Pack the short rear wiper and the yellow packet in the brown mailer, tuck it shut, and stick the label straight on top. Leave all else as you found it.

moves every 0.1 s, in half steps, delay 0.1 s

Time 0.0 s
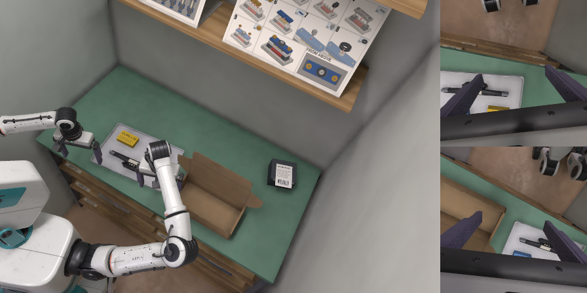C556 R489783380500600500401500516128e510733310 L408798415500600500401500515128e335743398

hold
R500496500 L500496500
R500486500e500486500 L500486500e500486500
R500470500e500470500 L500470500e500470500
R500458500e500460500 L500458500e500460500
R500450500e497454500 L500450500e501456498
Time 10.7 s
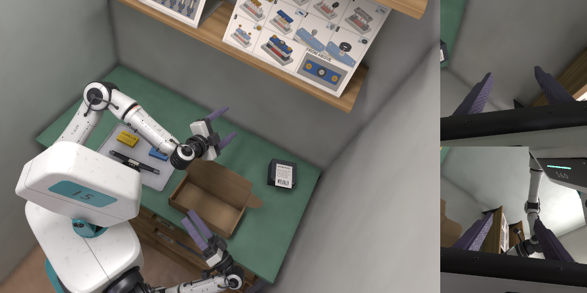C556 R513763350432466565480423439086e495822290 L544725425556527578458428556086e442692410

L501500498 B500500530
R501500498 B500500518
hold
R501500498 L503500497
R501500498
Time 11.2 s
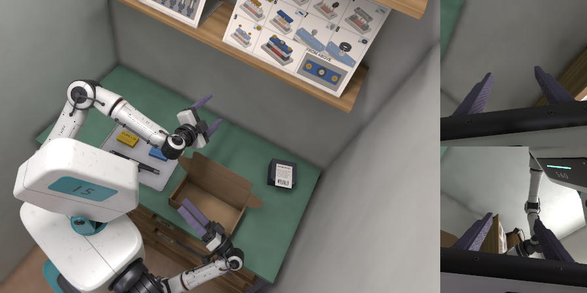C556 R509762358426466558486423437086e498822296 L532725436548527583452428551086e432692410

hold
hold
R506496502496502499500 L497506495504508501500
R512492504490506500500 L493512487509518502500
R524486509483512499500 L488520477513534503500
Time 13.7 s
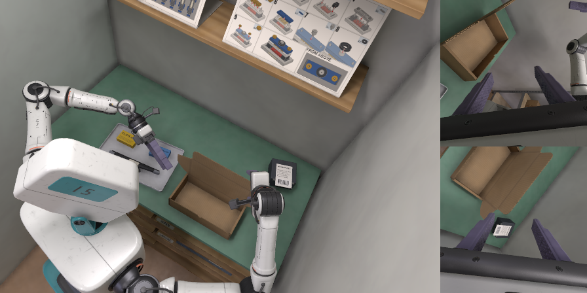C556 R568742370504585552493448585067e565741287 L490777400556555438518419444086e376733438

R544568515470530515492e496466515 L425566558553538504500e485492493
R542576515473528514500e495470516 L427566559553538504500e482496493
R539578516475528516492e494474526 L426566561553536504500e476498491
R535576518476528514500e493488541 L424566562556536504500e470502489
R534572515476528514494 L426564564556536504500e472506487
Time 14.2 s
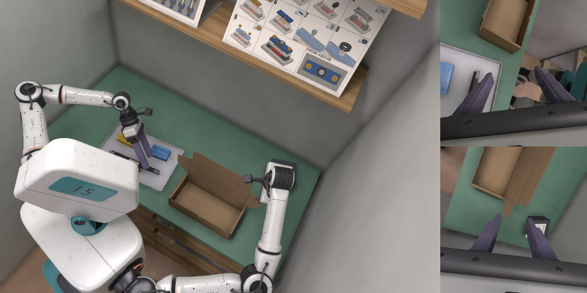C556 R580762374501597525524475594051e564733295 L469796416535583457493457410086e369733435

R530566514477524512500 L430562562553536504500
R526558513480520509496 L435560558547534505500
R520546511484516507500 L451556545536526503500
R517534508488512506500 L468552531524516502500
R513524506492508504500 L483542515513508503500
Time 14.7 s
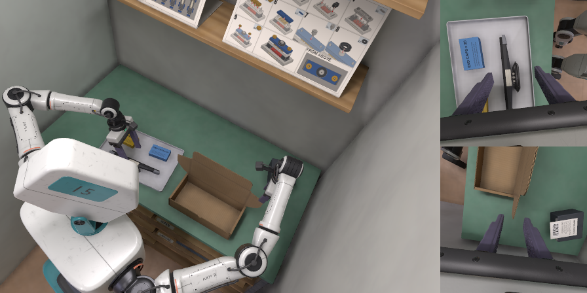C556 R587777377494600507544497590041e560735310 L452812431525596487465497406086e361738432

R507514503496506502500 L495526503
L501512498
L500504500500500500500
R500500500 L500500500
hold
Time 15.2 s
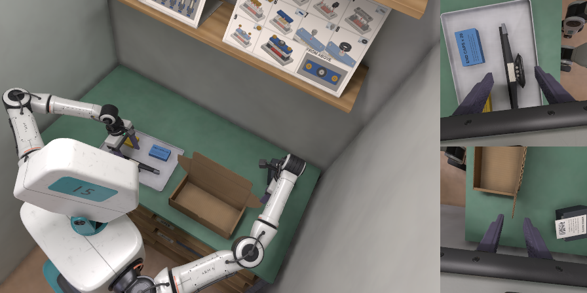C556 R589780378492600504548500588041e559735312 L451817432524597490463500407086e361739432

hold
hold
L500510500500500500497
L500524500500500500494
L498540499
L500552497
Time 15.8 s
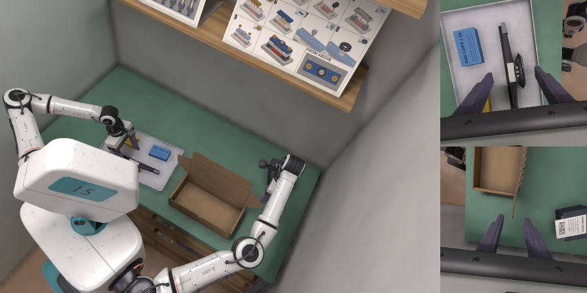C556 R589780378492600504548500588041e559735312 L451821432524597490463500407086e362740433

L500554497
L500546500
L500536500
L500528500
L500518500
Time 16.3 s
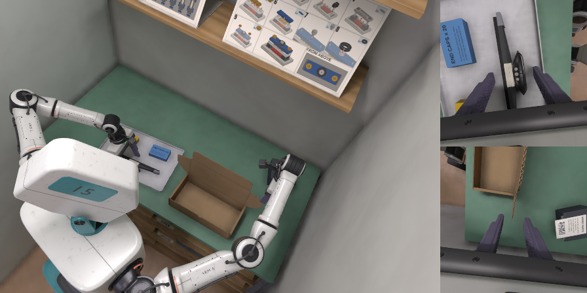C556 R589780378492600504548500588041e559735312 L451833431524597490463499407080e365742434

L500510500
L500506500
hold
hold
hold
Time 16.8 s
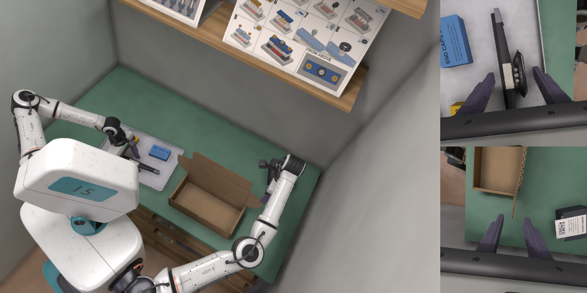C556 R589780378492600504548500588041e559735312 L451836431524597490463500407080e365743434

L500498500500500500460
L500498500500500500460
L500500500500500500460
hold
L500500500500500500460
L500500500500500500460
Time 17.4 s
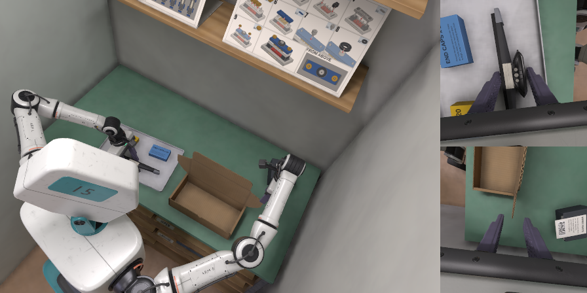C556 R589780378492600504548500588041e559735312 L451835431524597490463500407050e365743434

L500500500500500500490
L500500500500500500490
L500500500500500500490
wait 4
L503486500
L505466497
L511438493
L519416489
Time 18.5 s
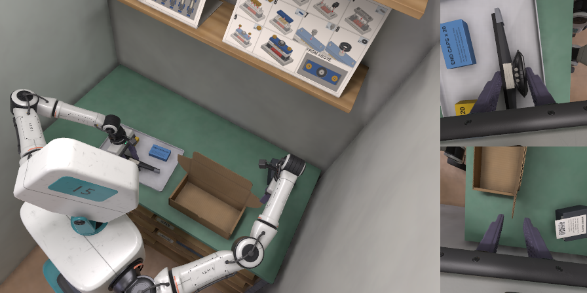C556 R589780378492600504548500588041e559735312 L452828431524597490463500407050e364741434

L533408481
L551414469500502500500
L572442455500504500500e572460525
L588470448500504500500e596462528
L596488444498504499500e608466522
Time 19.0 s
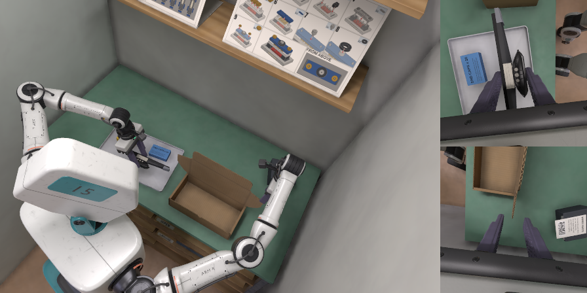C556 R589780378493600504548500588041e559735312 L468809421523597490461500408050e379732439

L594496440498506499500
L594498440500506497500
L597498440500504497500
L596500441500504497500
L596500441500506497500e609490480
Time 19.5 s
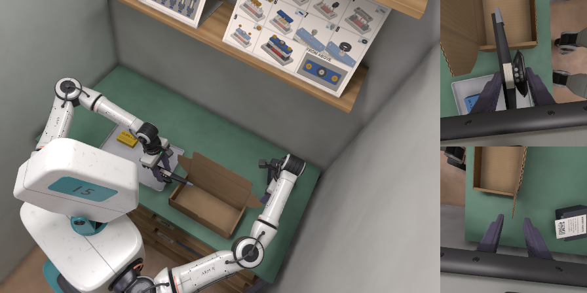C556 R589780378493600504548500588041e559735312 L492809406523597489458500409050e405728440

L596498441501506498500
L598498442501504498500
L593500444500504497500
L587504449500504497500
L579506456
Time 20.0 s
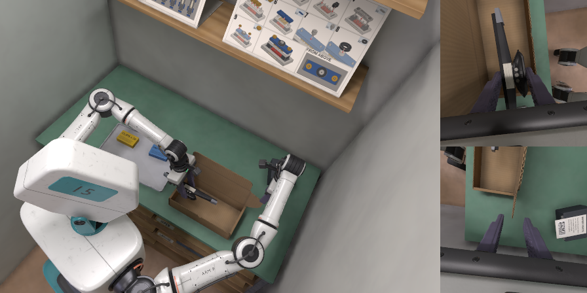C556 R589780378493600504548500588041e559735312 L518809390522597488453500412050e435727432

L570508461
L557508471
L543510481
L530506488
L518504494
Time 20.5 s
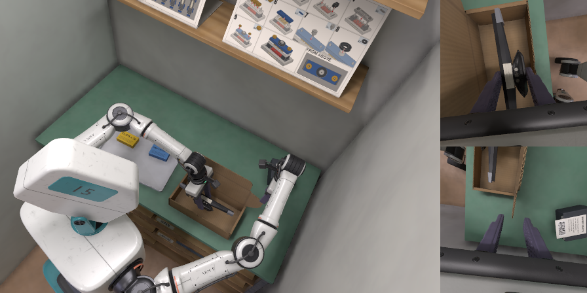C556 R589780378493600504548500588041e559735312 L534811381522597488453500412050e452732420

L507502498
hold
hold
hold
L502508501
L502520501500502500500
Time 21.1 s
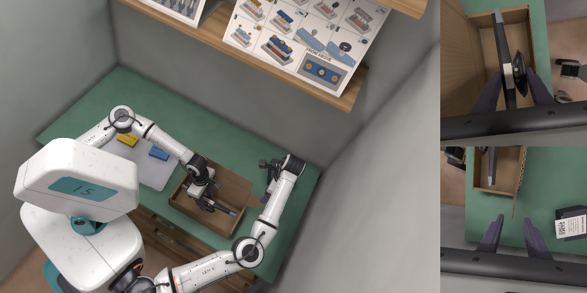C556 R589780378492600504548500588041e559735312 L535812380523597488453500412050e453732420

L500536500
L500550500e508518496
L500560500
L502562501
L500556500
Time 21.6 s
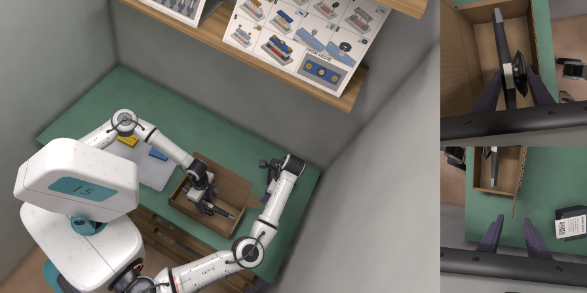C556 R589780378492600504548500588041e559735312 L535825381523597488452500412050e455739419

L500546500
L500534500
L500522500
L500512500
L500506500500500500510
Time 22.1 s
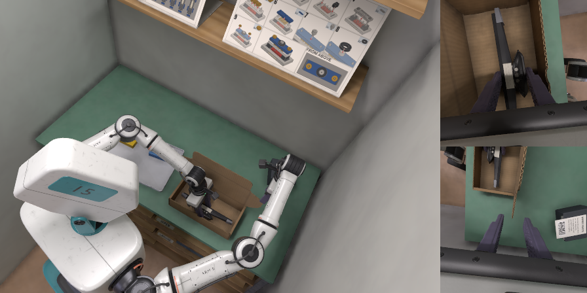C556 R589780378492600504548500588041e559735312 L536835380523597488452500412050e456744418

L500502500500500500507
hold
hold
hold
hold
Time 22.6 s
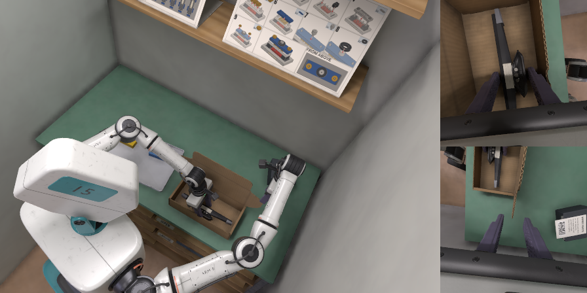C556 R589780378492600504548500588041e559735312 L536835380523597488452500412057e456744418

hold
hold
L499486502
L500466500
L500436500
L497412500500500500503
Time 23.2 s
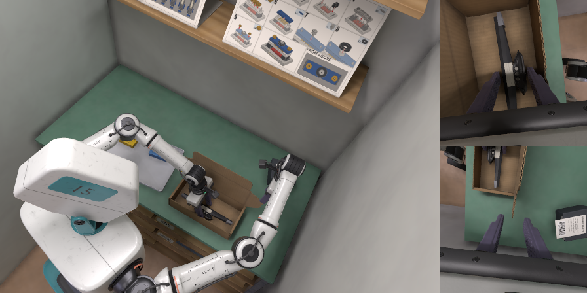C556 R589780378492600504548500588041e559735312 L536828381523597488452500412057e455740419

L485400509502506501500
L469404519505514504508
L443432536509526505500
L417466552513536506505
L403488560516542505500
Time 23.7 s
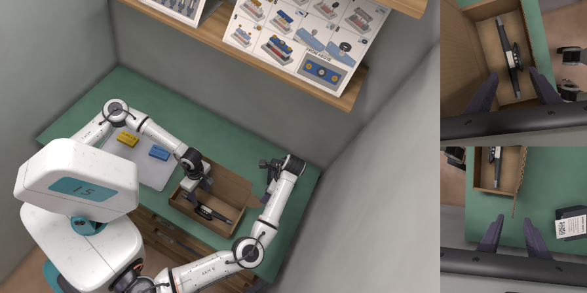C556 R589780378492600504548500588041e559735312 L523807388519598491437505423070e444728426

L400498564515544507506e422482543
L399504565517544508500e422484537
L401504566517544508506e420490533
L402504568517544508500e418496529
L405506570517542508507e416498525
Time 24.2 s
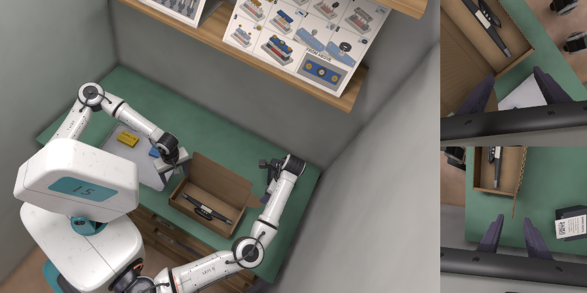C556 R589780378492600504548500588041e559735312 L499807404513599499413511452082e426724435

L407508574515540507500e413502520
L412510578515540507506e411506515
L415514580515538507500e413510510
L420514584515536507507
L423516587513534506500
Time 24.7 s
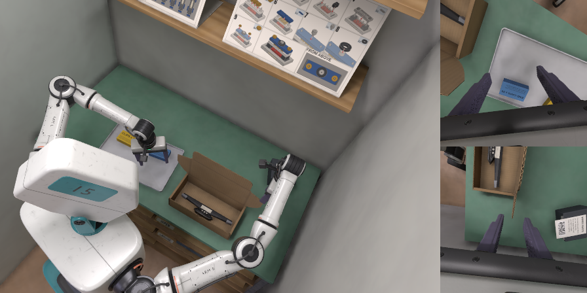C556 R589780378492600504548500588041e559735312 L473809427509599510401510493102e395727440

L424516588513534506507
L427518588513532506500
L430518587513532506506
L431516586513532506500e431518481
L435514581513530506504
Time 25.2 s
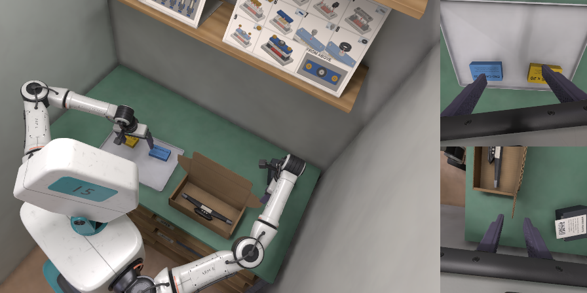C556 R589780378492600504548500588041e559735312 L454814449510598517403506522115e376733438

L446512567512524504500
L457510553507520503500
L471506536506514502500
L482504522503506503500
L492502509503502503500
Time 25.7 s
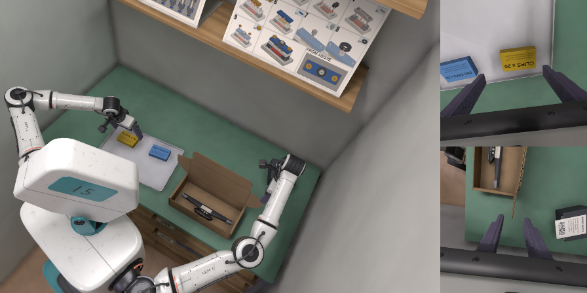C556 R589780378492600504548500588041e559735312 L442816464511597523409501541119e363738433

hold
L500500500500500500500
hold
hold
L499510502
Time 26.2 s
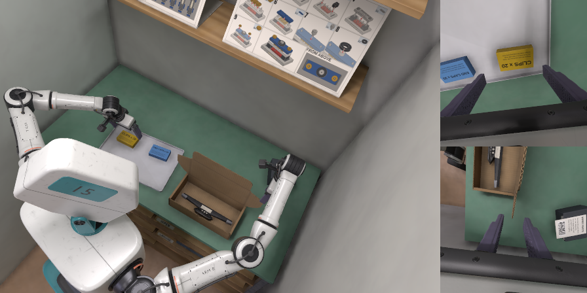C556 R589780378492600504548500588041e559735312 L442816465511597523409500542119e362738433

L496524502500500500496
L493542505500502500500
L491554508
L495554506
L497548503
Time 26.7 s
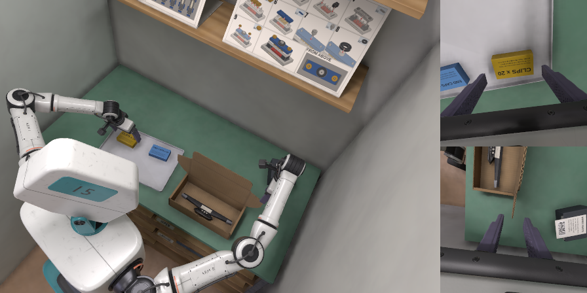C556 R589780378492600504548500588041e559735312 L440826466511597523409500542115e363740433

L500538500
L500528500
L500518500
L500510500
L500506500
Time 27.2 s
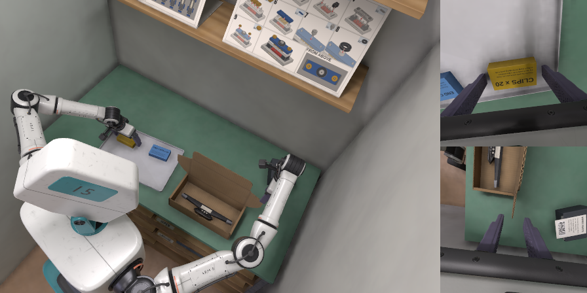C556 R589780378492600504548500588041e559735312 L440835466511597523409500542115e365742434

L500502500
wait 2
L500500500500500500460
L500500500500500500460
L500500500500500500460
L500500500500500500460
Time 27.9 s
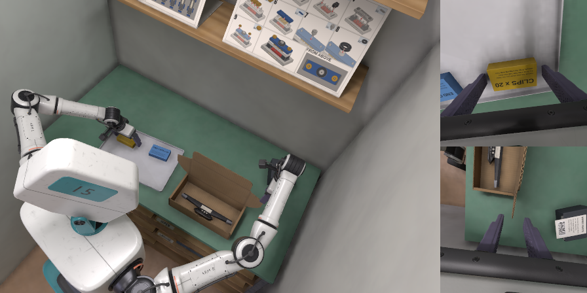C556 R589780378492600504548500588041e559735312 L440835466511597523409500542112e365742434

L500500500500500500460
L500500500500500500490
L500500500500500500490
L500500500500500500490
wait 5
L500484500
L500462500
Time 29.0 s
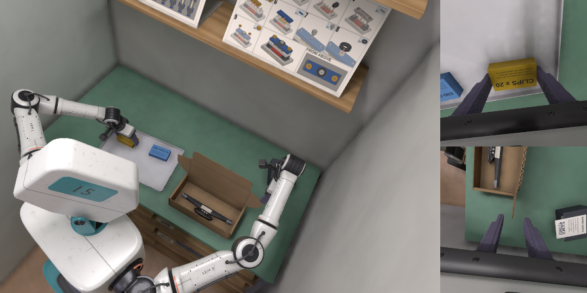C556 R589780378492600504548500588041e559735312 L440834466511597523409500542087e365742434

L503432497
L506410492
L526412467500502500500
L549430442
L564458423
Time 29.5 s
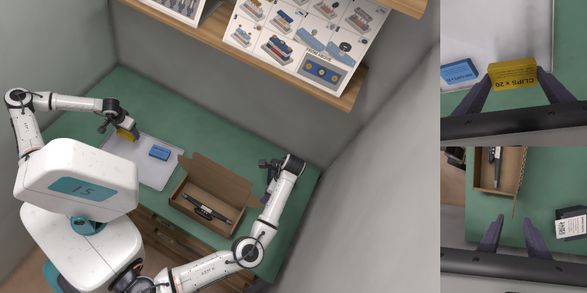C556 R589780378492600504548500588041e559735312 L444815461512596524410500543089e362739433

L572480414499502502490
L573488410499504502490e580470525
L574490408498504499490e589468520
L574490408498504499500
L575490409
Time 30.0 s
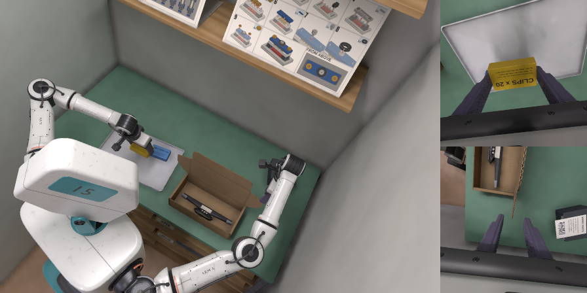C556 R589780378493600504548500588041e559735312 L466809435511597523411499545087e388730440

L577492413498502499500
L579494420498504499500
L585496430e611480484
L590500436
L592504446
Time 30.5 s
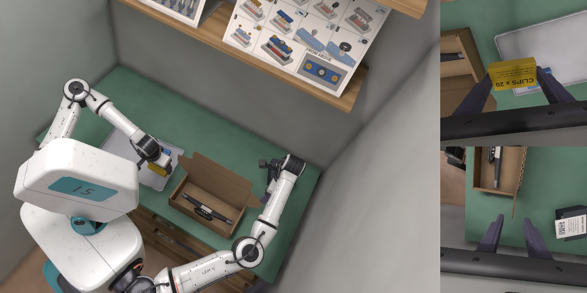C556 R589780378493600504548500588041e559735312 L486808415511597523412499547087e413726439

L594506453
L597506460
L597508465
L595510468
L591510470
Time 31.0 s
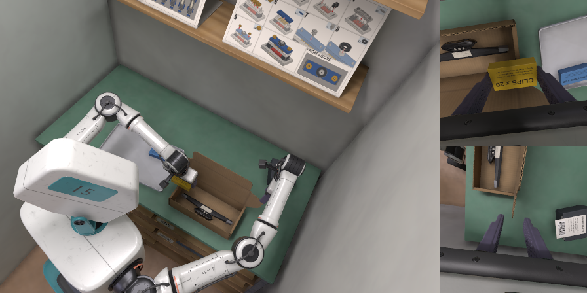C556 R589780378493600504548500588041e559735312 L515810402511597522412499547087e445729426

L577506474
L561506482
L542504490
L525502494
hold
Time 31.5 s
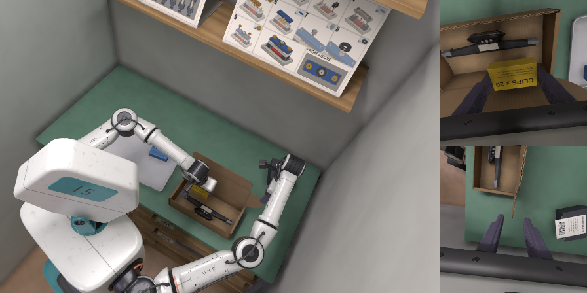C556 R589780378493600504548500588041e559735312 L529812397512597522412500547087e456732417

hold
L500500500
hold
hold
L502506504
L502518510500502500500
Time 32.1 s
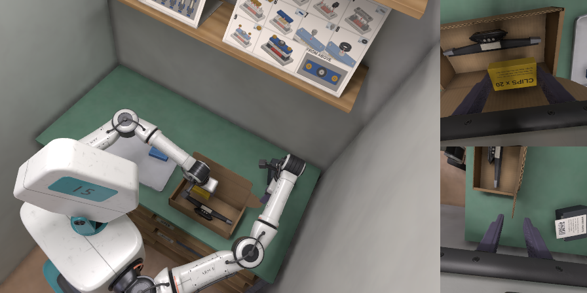C556 R589780378492600504548500588041e559735312 L530812397512597523412500547087e457733416

L504534514
L505548517500502500500
L504560511
L503562503
L500556500
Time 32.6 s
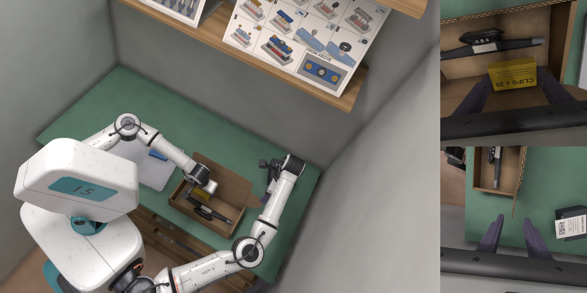C556 R589780378492600504548500588041e559735312 L531826400512597522412500548087e458741416

L500548500501500498500
L500536500
L500522500
L500512500
L500506500500500500516
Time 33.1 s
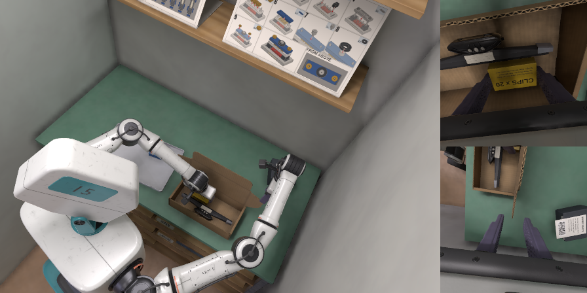C556 R589780378492600504548500588041e559735312 L531835400513597523412500548087e458745415

L500502500
hold
L500500500
hold
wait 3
L498486496
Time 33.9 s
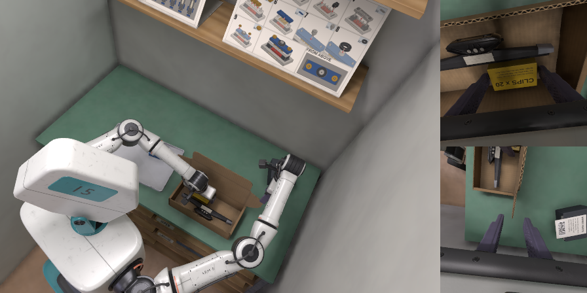C556 R589780378492600504548500588041e559735312 L531835400513597523412500548103e458746415

L496468492
L493438487
L487416482499500502497
L482400481499496502500
L477396484497490500500e485436503
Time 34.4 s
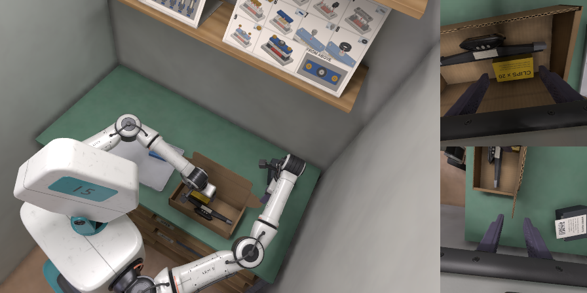C556 R589780378492600504548500588041e559735312 L529820397513597522412500548103e456735417

L463400496493472499500
L447410511488454498500
L438422522487446497476
L436430528487440497463
L436434528484438497500
